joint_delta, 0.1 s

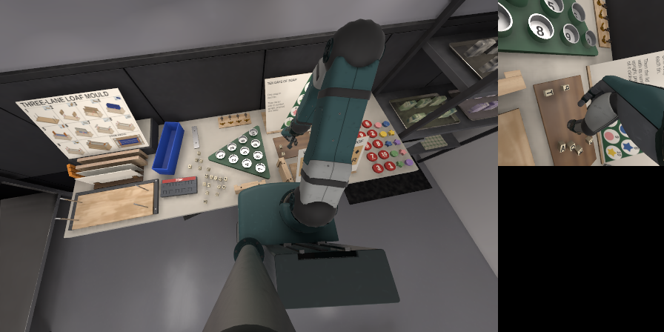R joints 10 42 130 -13 -54, 446 -86 102, -12 -47 -87, 76 52 -39, 21, tips 15 22 124, 15 72 126, 6 44 74. Torso joints 827. Base. Head -3 68. Camera -3 170 893, 37 -2 -93, -5 -100 0

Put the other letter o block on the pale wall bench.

R572522456501551500t500500500i500500500m500500500 B500500500
